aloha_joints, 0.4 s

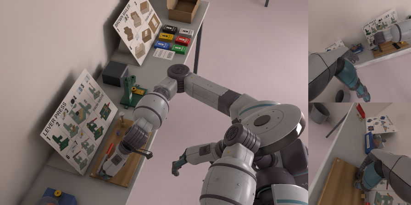R joints 113 45 -77 117 51 -67 13, 759 -67 21, 33 -24 -91, 59 81 0, 21, tips 21 29 153, 22 87 155, 9 55 93. L joints 161 45 -62 141 110 -107 99, 391 87 346, 0 0 -100, -100 0 0, 119, tips 21 14 152, 30 -130 154, 6 -130 154. Torso joints 278. Base. Camera 497 734 1460, 4 -65 -76, -100 -6 -1
[2.810, 0.785, -1.090, 2.467, 1.917, -1.871, 1.728, 1.00, 0.021, 0.014, 0.152, 0.030, -0.130, 0.154, 0.006, -0.130, 0.154, 1.977, 0.779, -1.348, 2.045, 0.896, -1.175, 0.235, 0.18, 0.021, 0.029, 0.153, 0.022, 0.087, 0.155, 0.009, 0.055, 0.093, 0.278, 0.000, 0.000, 0.000]

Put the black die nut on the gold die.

[2.810, 0.785, -1.090, 2.467, 1.917, -1.871, 1.728, 1.00, 0.021, 0.014, 0.152, 0.030, -0.130, 0.154, 0.006, -0.130, 0.154, 1.977, 0.779, -1.348, 2.045, 0.896, -1.175, 0.235, 0.11, 0.021, 0.034, 0.153, 0.023, 0.081, 0.155, 0.009, 0.054, 0.092, 0.278, 0.000, 0.000, 0.000]
